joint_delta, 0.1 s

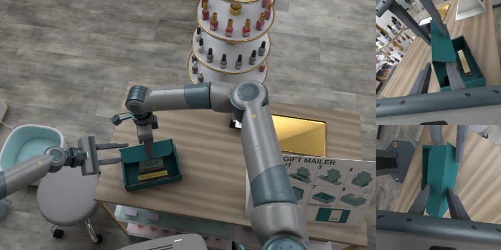R joints 85 12 -102 84 -83 79 -17, 577 10 173, -18 1 -98, 98 -3 -18, 45. L joints 70 49 -104 99 -37 22 -103, 590 100 147, 15 -85 -51, -96 0 -28, 39. Torso joints 835. Base. Camera 34 -37 1339, 46 -8 -88, -20 -98 -1

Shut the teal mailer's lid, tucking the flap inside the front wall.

R499501500501499498501499 L490529510500519520466499 T499 B500500500
